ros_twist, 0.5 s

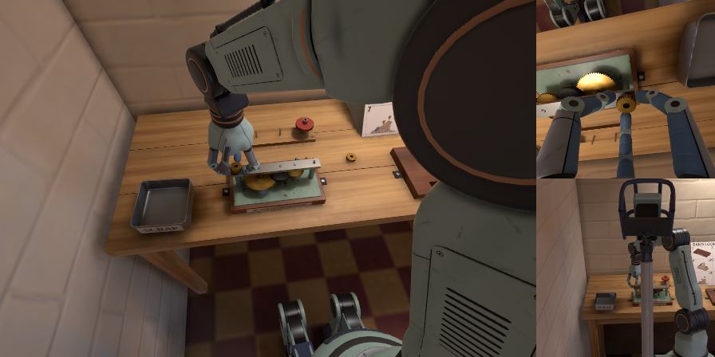R 402 227 115, 0 1 -100, 65 76 1, 34, tips 0 -25 146, 21 13 147, -22 13 147. Base. Camera 51 200 575, 55 -8 -83, -14 -99 0

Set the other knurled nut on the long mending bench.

twist: {linear: {x: 0.000, y: 0.000, z: 0.000}, angular: {x: 0.01, y: 0.01, z: -1.96}}
gripper: {position: 0.033}
thumb: {thumb_x: 0.000, thumb_y: 0.000, thumb_z: 0.000}
index: {index_x: 0.000, index_y: 0.000, index_z: 0.000}
middle: {middle_x: 0.000, middle_y: 0.000, middle_z: 0.000}
cmd_vel: {linear: {x: 0.000, y: 0.000}, angular: {z: 0.000}}
